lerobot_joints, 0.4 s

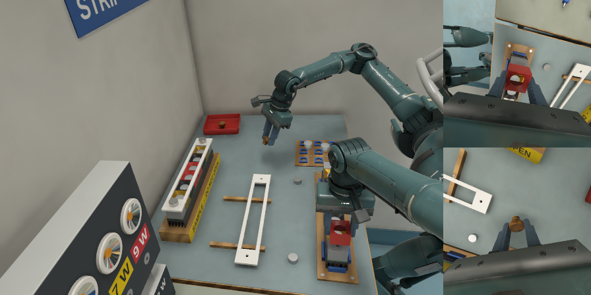R joints 133 57 -123 103 -77 74 8, 499 -293 101, 31 6 -95, 52 -84 12, 28. L joints 147 34 -120 122 -48 75 155, 325 118 121, 1 -1 -100, 100 -7 1, 42. Torso joints 220. Base. Camera 440 645 715, 19 -81 -56, -98 -15 -12
{"right_j1.pos": 133.3, "right_j2.pos": 57.0, "right_j3.pos": -123.4, "right_j4.pos": 103.2, "right_j5.pos": -76.9, "right_j6.pos": 73.6, "right_j7.pos": 7.7, "right_grip.pos": 26, "left_j1.pos": 146.7, "left_j2.pos": 34.3, "left_j3.pos": -120.3, "left_j4.pos": 121.8, "left_j5.pos": -47.5, "left_j6.pos": 74.6, "left_j7.pos": 155.3, "left_grip.pos": 38, "t1.pos": 220.3, "forward.pos": 0.0, "left.pos": 0.0, "turn_left.pos": 0.0}

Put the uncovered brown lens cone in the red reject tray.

{"right_j1.pos": 128.6, "right_j2.pos": 58.6, "right_j3.pos": -124.3, "right_j4.pos": 91.2, "right_j5.pos": -85.6, "right_j6.pos": 70.5, "right_j7.pos": -43.9, "right_grip.pos": 20, "left_j1.pos": 146.7, "left_j2.pos": 34.3, "left_j3.pos": -120.3, "left_j4.pos": 121.8, "left_j5.pos": -47.5, "left_j6.pos": 74.6, "left_j7.pos": 155.3, "left_grip.pos": 29, "t1.pos": 220.1, "forward.pos": 0.0, "left.pos": -0.1, "turn_left.pos": 0.0}
